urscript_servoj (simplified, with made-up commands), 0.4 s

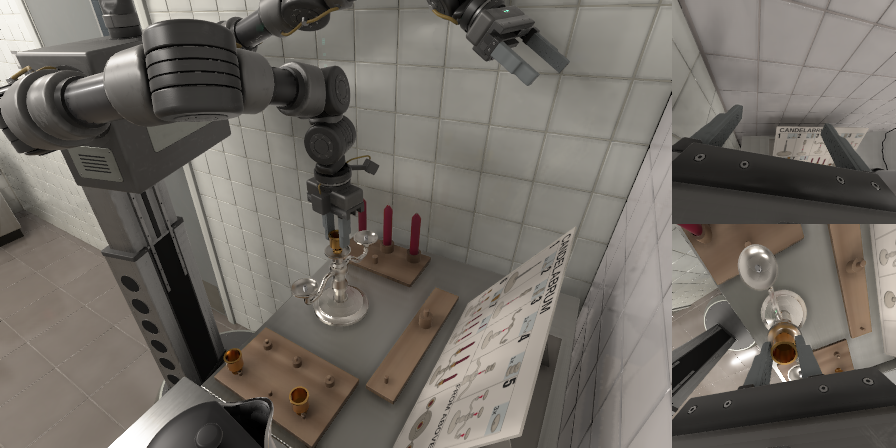R joints 104 11 -112 97 -70 11 -68, 523 -95 1064, 0 0 -100, 88 -47 0, 32. L joints 116 -22 132 31 47 3 47, 846 5 1370, 75 -40 -53, -46 -89 2, 110. Torso joints 854. Camera 742 -690 1507, -29 79 -54, 95 31 -5
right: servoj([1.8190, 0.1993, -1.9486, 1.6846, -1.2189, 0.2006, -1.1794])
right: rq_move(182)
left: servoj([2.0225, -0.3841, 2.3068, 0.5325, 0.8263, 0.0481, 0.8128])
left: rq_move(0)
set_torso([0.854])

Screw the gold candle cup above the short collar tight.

right: servoj([1.8155, 0.2035, -1.9463, 1.6933, -1.2222, 0.1965, -0.2334])
right: rq_move(255)
left: servoj([2.0280, -0.3936, 2.3028, 0.5530, 0.8263, 0.0363, 0.8091])
set_torso([0.855])
